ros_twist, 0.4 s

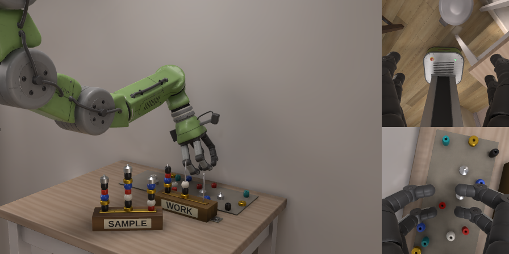R 387 -621 879, -22 -37 -90, -88 47 2, 25, tips 18 -20 131, 18 20 130, -18 20 130, -18 -20 130. L 460 -10 987, 0 0 -100, 0 -100 0, 126, tips 18 74 147, 18 -74 147, -18 -74 147, -18 74 147. Base. Camera -658 -377 1253, 96 -18 -23, -18 -98 3

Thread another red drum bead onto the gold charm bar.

right_twist: {linear: {x: 0.014, y: -0.006, z: -0.042}, angular: {x: 0.01, y: 0.00, z: 0.02}}
right_gripper: {position: 0.025}
right_thumb: {thumb_x: 0.000, thumb_y: 0.000, thumb_z: 0.000}
right_index: {index_x: 0.000, index_y: 0.000, index_z: 0.000}
right_middle: {middle_x: 0.000, middle_y: 0.000, middle_z: 0.000}
right_ring: {ring_x: 0.000, ring_y: 0.000, ring_z: 0.000}
left_twist: {linear: {x: -0.001, y: 0.001, z: 0.000}, angular: {x: 0.00, y: 0.00, z: 0.00}}
left_gripper: {position: 0.126}
left_thumb: {thumb_x: 0.000, thumb_y: 0.000, thumb_z: 0.000}
left_index: {index_x: 0.000, index_y: 0.000, index_z: 0.000}
left_middle: {middle_x: 0.000, middle_y: 0.000, middle_z: 0.000}
left_ring: {ring_x: 0.000, ring_y: 0.000, ring_z: 0.000}
cmd_vel: {linear: {x: 0.000, y: 0.000}, angular: {z: 0.000}}
